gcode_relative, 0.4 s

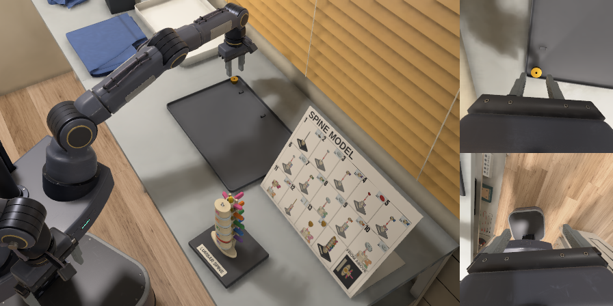R 370 -153 1042, 0 0 -100, 0 -100 0, 110. L 209 805 848, 0 0 -100, -38 -92 0, 41. Base. Camera 918 -346 1981, -35 55 -76, 85 53 -1

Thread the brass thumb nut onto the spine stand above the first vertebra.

T1 G91 G1 X-0.2 Y1.2 Z0.3
T2 G91 G1 X-0.2 Y0.8 Z-0.9
